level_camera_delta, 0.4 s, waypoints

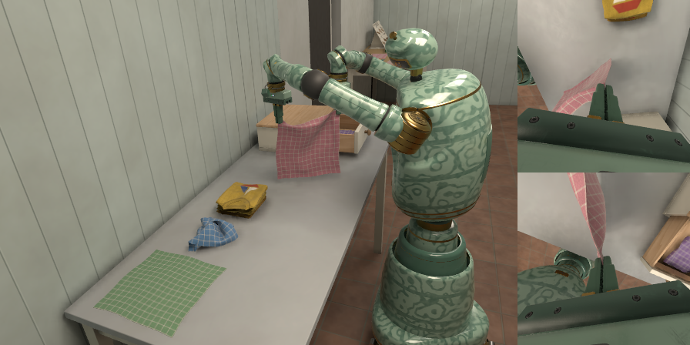R 277 485 1521, -3 100 -1, -21 1 98, 2. L 35 485 1470, 1 100 -1, -72 1 70, 2. Base. Camera 1558, -4 43 90, 100 9 0

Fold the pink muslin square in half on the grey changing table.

R500500500500500500498 L500500500500500500503 B500500500
